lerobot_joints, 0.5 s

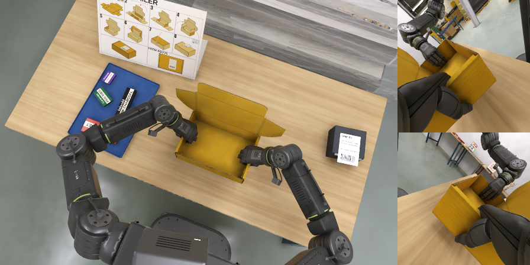R joints 44 39 -60 95 86 -68 -55, 458 -96 907, 0 -1 -100, -10 100 -1, 7, tips 13 30 105, 17 48 103, 3 51 104, -11 52 101, -24 52 92. L joints 43 45 -59 94 90 -68 -62, 460 144 900, 0 1 -100, 10 100 1, 5, tips 13 -28 104, 17 -45 104, 3 -45 104, -11 -44 102, -23 -45 92. Torso joints 809. Base. Camera 155 -12 2165, 26 9 -96, 37 -93 1
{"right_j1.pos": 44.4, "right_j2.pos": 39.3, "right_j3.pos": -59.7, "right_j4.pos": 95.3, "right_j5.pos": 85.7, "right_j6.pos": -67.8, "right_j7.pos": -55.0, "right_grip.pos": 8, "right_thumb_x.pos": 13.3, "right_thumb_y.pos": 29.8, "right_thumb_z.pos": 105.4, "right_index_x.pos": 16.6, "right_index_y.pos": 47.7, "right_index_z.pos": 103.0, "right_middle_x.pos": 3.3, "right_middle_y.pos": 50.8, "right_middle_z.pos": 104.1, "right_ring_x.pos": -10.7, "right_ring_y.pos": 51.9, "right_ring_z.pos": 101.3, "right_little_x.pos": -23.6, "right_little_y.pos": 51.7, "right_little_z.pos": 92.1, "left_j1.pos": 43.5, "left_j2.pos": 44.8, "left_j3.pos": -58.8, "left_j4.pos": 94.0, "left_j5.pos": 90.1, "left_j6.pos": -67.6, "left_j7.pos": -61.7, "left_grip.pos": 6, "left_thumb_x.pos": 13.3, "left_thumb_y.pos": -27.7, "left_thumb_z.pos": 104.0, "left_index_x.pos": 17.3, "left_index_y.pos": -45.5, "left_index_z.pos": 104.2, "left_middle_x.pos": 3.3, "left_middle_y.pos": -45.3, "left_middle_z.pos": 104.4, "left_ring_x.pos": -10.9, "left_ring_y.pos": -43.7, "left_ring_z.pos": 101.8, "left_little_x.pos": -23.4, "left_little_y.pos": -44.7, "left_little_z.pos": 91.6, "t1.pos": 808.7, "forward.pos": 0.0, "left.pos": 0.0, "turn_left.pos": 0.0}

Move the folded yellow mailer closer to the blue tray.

{"right_j1.pos": 44.0, "right_j2.pos": 40.1, "right_j3.pos": -59.4, "right_j4.pos": 96.5, "right_j5.pos": 85.9, "right_j6.pos": -67.4, "right_j7.pos": -54.9, "right_grip.pos": 0, "right_thumb_x.pos": 13.8, "right_thumb_y.pos": 45.7, "right_thumb_z.pos": 99.4, "right_index_x.pos": 16.7, "right_index_y.pos": 40.9, "right_index_z.pos": 100.1, "right_middle_x.pos": 3.3, "right_middle_y.pos": 50.7, "right_middle_z.pos": 104.1, "right_ring_x.pos": -10.7, "right_ring_y.pos": 51.8, "right_ring_z.pos": 101.3, "right_little_x.pos": -23.5, "right_little_y.pos": 51.6, "right_little_z.pos": 92.2, "left_j1.pos": 43.3, "left_j2.pos": 45.2, "left_j3.pos": -58.9, "left_j4.pos": 95.4, "left_j5.pos": 89.7, "left_j6.pos": -67.3, "left_j7.pos": -60.7, "left_grip.pos": 0, "left_thumb_x.pos": 14.3, "left_thumb_y.pos": -41.8, "left_thumb_z.pos": 99.6, "left_index_x.pos": 17.5, "left_index_y.pos": -39.1, "left_index_z.pos": 101.9, "left_middle_x.pos": 3.7, "left_middle_y.pos": -43.1, "left_middle_z.pos": 102.9, "left_ring_x.pos": -10.4, "left_ring_y.pos": -42.5, "left_ring_z.pos": 100.8, "left_little_x.pos": -23.3, "left_little_y.pos": -45.2, "left_little_z.pos": 91.7, "t1.pos": 808.7, "forward.pos": 60.3, "left.pos": 48.5, "turn_left.pos": -0.2}
